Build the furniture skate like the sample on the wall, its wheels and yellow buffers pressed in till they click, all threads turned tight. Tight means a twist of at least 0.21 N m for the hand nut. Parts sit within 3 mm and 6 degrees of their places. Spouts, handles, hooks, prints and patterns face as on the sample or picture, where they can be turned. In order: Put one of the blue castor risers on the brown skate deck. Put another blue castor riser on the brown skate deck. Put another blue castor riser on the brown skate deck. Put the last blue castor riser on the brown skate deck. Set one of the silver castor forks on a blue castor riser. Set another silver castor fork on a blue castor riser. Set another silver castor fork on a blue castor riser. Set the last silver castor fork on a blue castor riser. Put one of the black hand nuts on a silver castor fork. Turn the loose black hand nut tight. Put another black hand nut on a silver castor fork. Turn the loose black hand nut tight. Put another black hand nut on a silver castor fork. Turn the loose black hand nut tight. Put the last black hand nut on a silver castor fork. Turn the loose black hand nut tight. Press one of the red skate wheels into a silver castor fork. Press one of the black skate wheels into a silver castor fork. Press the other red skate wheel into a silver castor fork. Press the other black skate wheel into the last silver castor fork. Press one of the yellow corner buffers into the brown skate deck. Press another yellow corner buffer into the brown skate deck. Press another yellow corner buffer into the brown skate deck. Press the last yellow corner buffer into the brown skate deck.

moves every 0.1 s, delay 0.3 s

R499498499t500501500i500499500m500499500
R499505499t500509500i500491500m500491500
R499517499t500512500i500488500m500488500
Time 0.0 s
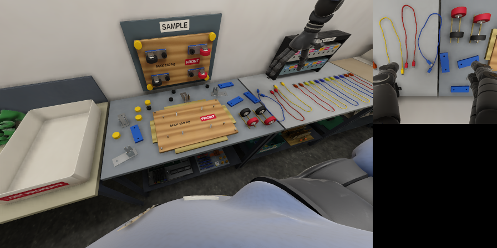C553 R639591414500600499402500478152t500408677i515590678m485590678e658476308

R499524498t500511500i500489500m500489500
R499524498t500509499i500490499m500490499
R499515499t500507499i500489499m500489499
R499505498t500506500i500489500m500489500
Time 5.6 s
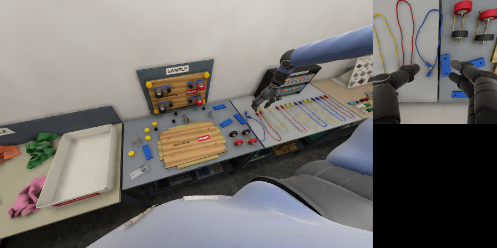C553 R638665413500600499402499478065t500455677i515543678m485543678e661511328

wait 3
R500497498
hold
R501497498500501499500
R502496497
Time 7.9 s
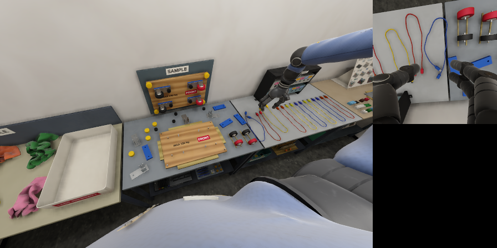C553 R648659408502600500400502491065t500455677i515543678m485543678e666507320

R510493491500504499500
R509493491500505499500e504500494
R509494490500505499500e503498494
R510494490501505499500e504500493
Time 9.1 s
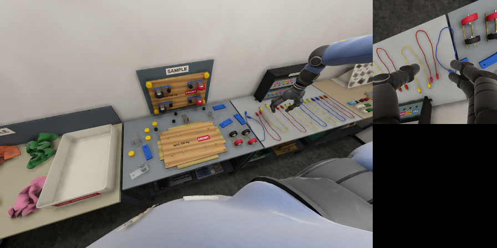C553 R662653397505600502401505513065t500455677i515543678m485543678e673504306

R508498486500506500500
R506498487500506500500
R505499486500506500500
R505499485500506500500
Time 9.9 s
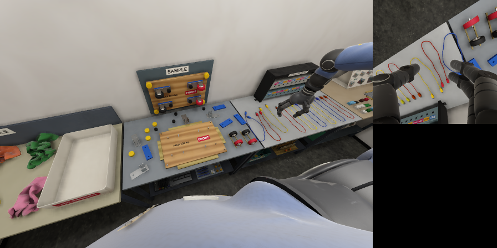C553 R668654386505600501405504531065t500455677i515543678m485543678e679506295

R501502486500506500500e507512490
R500503486500506501500e507513490
R499503486500506501500e507513490
R498503487499506501500e507514491
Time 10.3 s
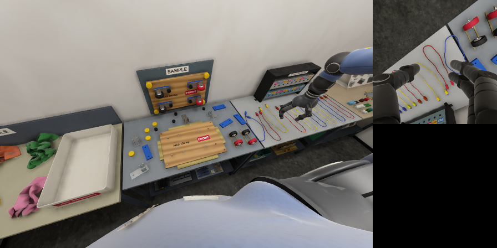C553 R669655381504600501408503539065t500455677i515543678m485543678e682509289

R496505487499506501500e507516492
R496505488500506501500e507516491
R496505488500505501500e507516491
R494505488499505502500e506516493
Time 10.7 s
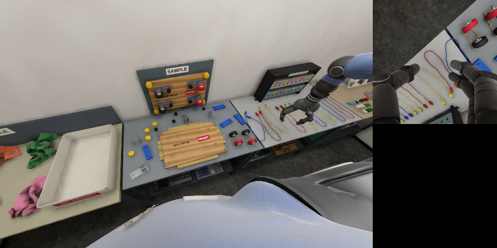C553 R669657375502600500412502548065t500455677i515543678m485543678e685512284

R492506488499506502500e506517493
R492506489499505502500e506517493
R491506490499505501500e505516495
R490507491500505501500e505517494
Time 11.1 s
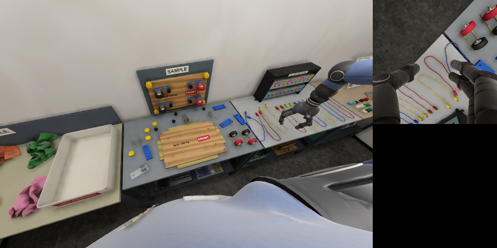C553 R667660371500600500417500555065t500455677i515543678m485543678e687516280

R489507491500505502500e505519494
R489506492499505502500e504517497
R488506492499504501500e504517497
R487507492499504501500e503517499
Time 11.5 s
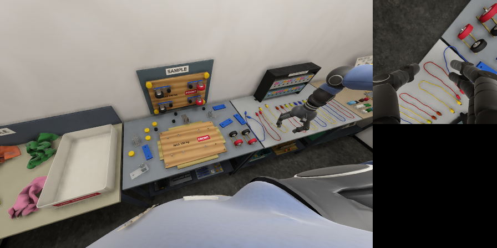C553 R664664367498600499421499562065t500455677i515543678m485543678e689522276

R486506493499504502500e503516498
R486506494499504502500e503515498
R485505495499504501500e503516499
R485505495499503501500e502516501
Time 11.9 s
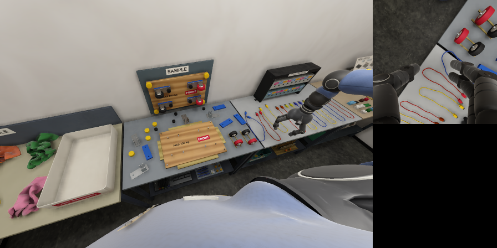C553 R658667364495600498426498567065t500455677i515543678m485543678e691528274

R484505496499503501500e502515501
R484505496499504502500e502515500
R483505496499503502500e501516502
R483504497500503501500e501512502
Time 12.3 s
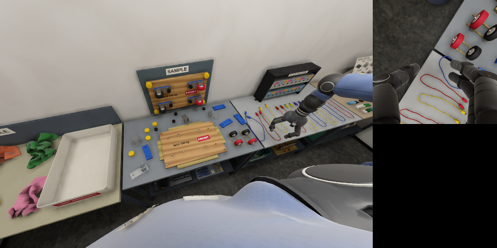C553 R652670362493600497429497571065t500455677i515543678m485543678e692534274

R483503497500503501500e499512505
R483502498499502501500e500512505
R483503498499502501500e500514505
R483502499499502501500e500512505
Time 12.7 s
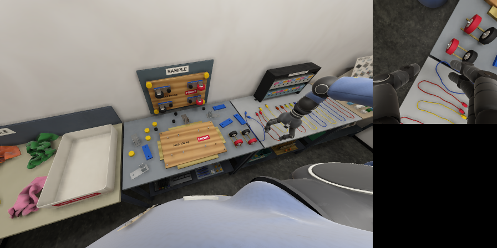C553 R645673361491600497433496574065t500455677i515543678m485543678e692540274

R483501499499502501500e500511506
R483501499499502500500e500510507
R483500500500502500500e499509507
R483501500500502500500e499508507
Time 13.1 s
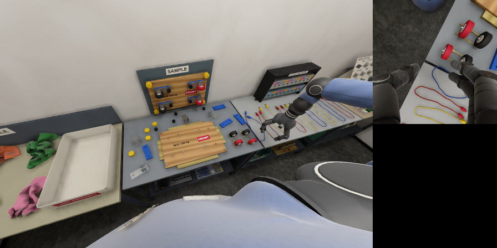C553 R638674361489599495436496576065t500455677i515543678m485543678e692544276

R483500500e499508508
R484499500499501501500e498507508
R485498500499502500500e498507508
R485498501e498506508
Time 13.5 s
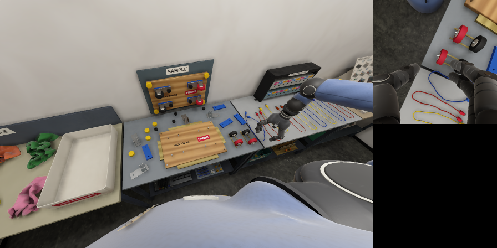C553 R631675361489599496438497578065t500455677i515543678m485543678e692548279

R485498501500501500500e498506508
R485497501500501500500e498505507
R486497501
R487497501500501500500
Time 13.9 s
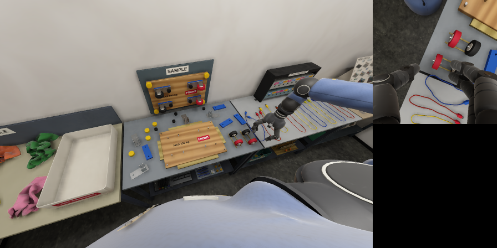C553 R625675362489599495439497579065t500455677i515543678m485543678e691551282

R487497501
R487496501500501499500
R488495501e498503507
R489495501501501499500
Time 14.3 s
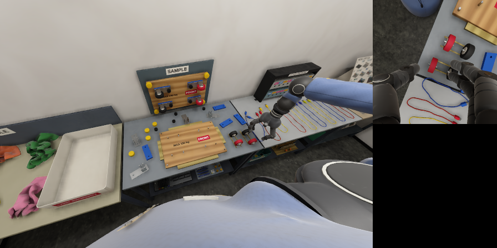C553 R619675363489599495441497580065t500455677i515543678m485543678e690553285

R489495501e498502506
R489496501500501499500
R490495501
R491495501500500499500
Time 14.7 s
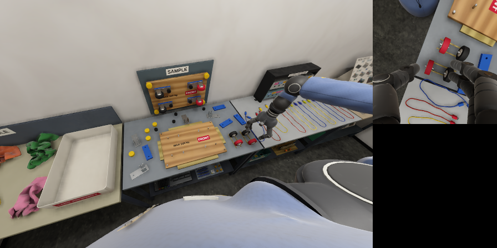C553 R615674363490599496442498581065t500455677i515543678m485543678e689556288

R492495501501500498500
R492495501
R491494501500501499500
R492494501500501499500
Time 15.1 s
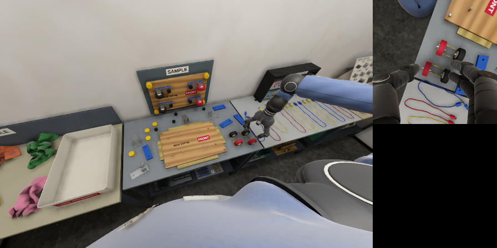C553 R611673364492600496442499582065t500455677i515543678m485543678e688558292

R493495501e499497506
R494495501501501499500
R494493501501501498500
R494494500
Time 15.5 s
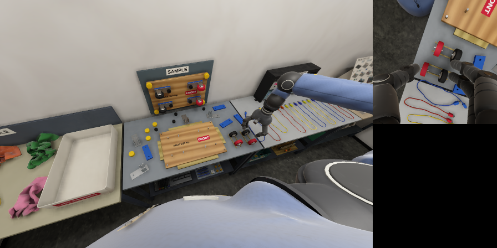C553 R608671365493600496443499582065t500455677i515543678m485543678e687559294

R495495501500500499500e499495506
R496495501501500499500e499487507
R495494501
R495493501501501498500
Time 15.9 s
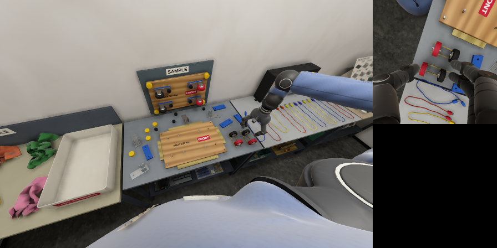C553 R606669366495600497444499583065t500455677i515543678m485543678e686558297

R495493501
R496495500
R497496499500500499500
R498496500501500499500
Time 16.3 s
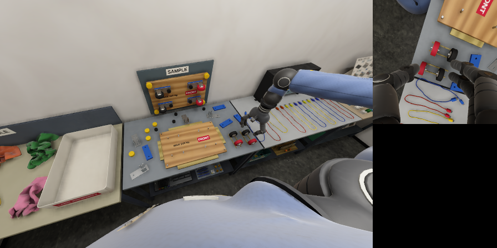C553 R604668367497600498444499583065t500455677i515543678m485543678e685555300

R497496500501500499500
R497495500
R497495500500501499500
hold
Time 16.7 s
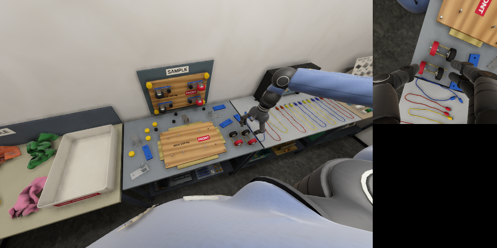C553 R604667368498600499444500583065t500455677i515543678m485543678e684555301

R498497499501500499500
R499497499
R499497499
R498497500
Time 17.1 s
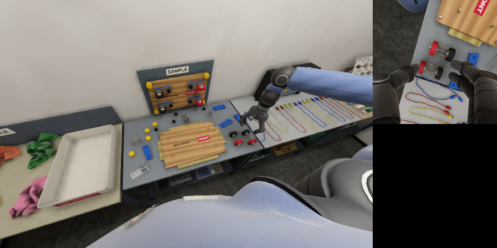C553 R603665368499600499445500584065t500455677i515543678m485543678e684555302

hold
Re499489503
Re499489502
R499498498
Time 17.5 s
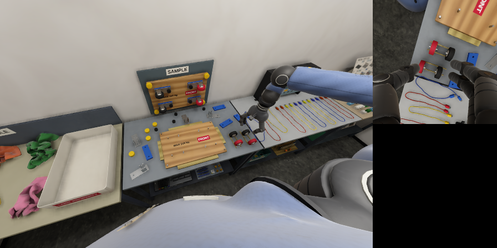C553 R603665368499600500445500583065t500455677i515543678m485543678e684555303

Re499490501
Re498480504
Re498483503
R499498499
R498502504
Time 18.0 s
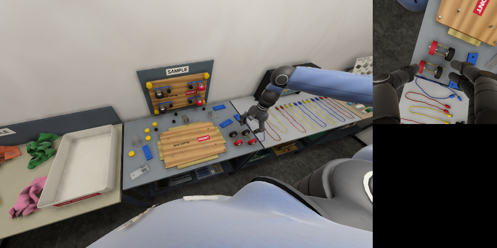C553 R603665368499600500445500583065t500455677i515543678m485543678e684554303

R495510515
R492518526500501499500
R489524533
R488526536
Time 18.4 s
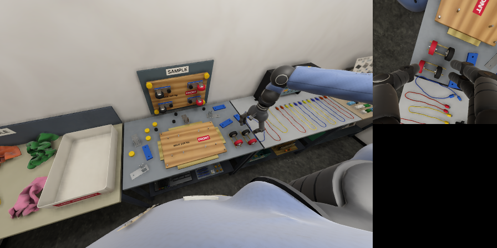C553 R603665369499600500445500583065t500455677i515543678m485543678e683553304

R489526537
R489525536e480506531
R488525536
R488525537
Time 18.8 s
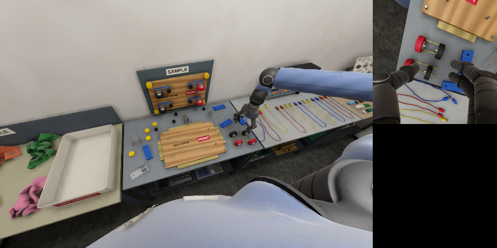C553 R599676383500600499446501584065t500455677i515543678m485543678e676556318

R489527536
R490527534
R490526531
R491523525
